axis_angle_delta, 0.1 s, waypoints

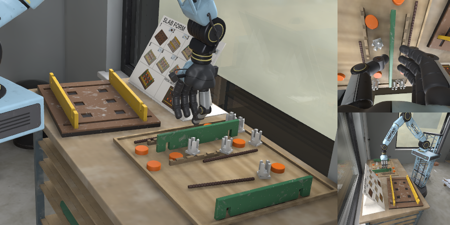R 717 -106 910, 2 11 -99, 28 95 11, 24, tips 0 -25 176, 30 23 178, 0 23 178, -30 22 178. Camera -492 -1059 1556, 70 60 -39, 67 -74 6

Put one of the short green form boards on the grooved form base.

position: 2.5 -0.9 -1.6; rotation: -0.19 -0.77 0.61 0.9; gripper: 2.5; thumb: 0.0 0.0 -0.1; index: 0.0 0.0 0.0; middle: 0.0 0.0 0.0; ring: 0.0 0.0 0.0
